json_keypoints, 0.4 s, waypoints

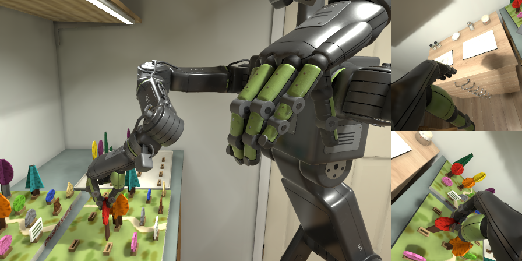R 521 -7 978, 5 -23 -97, 93 -34 13, 0, tips 15 41 124, 24 52 126, 6 54 125, -10 43 56, -22 42 51. L 358 360 1203, 0 0 -100, -100 0 0, 96, tips 15 12 123, 21 -106 124, 4 -106 125, -13 -107 122, -28 -104 102. Base. Camera 553 587 1282, -36 -90 -24, -93 37 2
{"right": {"points": [515.4, 21.3, 1094.4, 511.6, -3.3, 976.6, 530.3, -10.2, 979.1], "thumb": [14.8, 40.5, 124.3], "index": [24.2, 51.7, 126.0], "middle": [6.4, 54.1, 124.7], "ring": [-9.8, 43.0, 56.0], "little": [-21.8, 41.7, 51.0]}, "left": {"points": [358.6, 360.5, 1323.4, 300.4, 360.5, 1203.5, 416.4, 360.5, 1203.2], "thumb": [15.0, 12.0, 123.1], "index": [21.1, -105.6, 124.2], "middle": [4.0, -106.2, 125.3], "ring": [-12.6, -106.9, 121.5], "little": [-28.2, -104.4, 102.2]}, "base": [0.0, 0.0, 0.000]}

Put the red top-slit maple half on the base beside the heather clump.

{"right": {"points": [516.1, 24.2, 1079.9, 511.5, 0.9, 961.9, 529.4, -7.6, 964.6], "thumb": [24.4, 81.6, 99.2], "index": [16.8, 27.6, 113.0], "middle": [4.4, 35.5, 113.6], "ring": [-10.0, 42.4, 55.7], "little": [-21.2, 41.3, 51.3]}, "left": {"points": [358.6, 360.7, 1323.3, 300.4, 360.7, 1203.4, 416.4, 360.8, 1203.3]}, "base": [-0.1, -0.1, 0.000]}
